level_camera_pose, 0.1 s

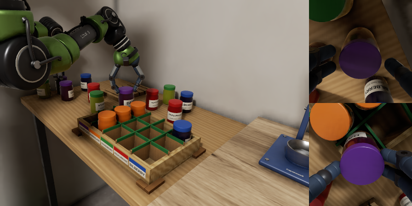R -91 244 728, 0 100 0, -98 0 -19, 46, tips 0 -31 144, 12 32 146, -12 32 146. L -451 285 1002, 0 100 0, -19 0 98, 62, tips 0 40 146, 12 -39 147, -12 -39 146. Base. Camera 380, 2 38 93, 100 -5 0
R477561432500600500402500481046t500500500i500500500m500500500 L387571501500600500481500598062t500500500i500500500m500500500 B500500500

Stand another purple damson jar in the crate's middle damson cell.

R477563432500600500402500481032t500527490i500477494m500477494 L387572501500600500481500598062
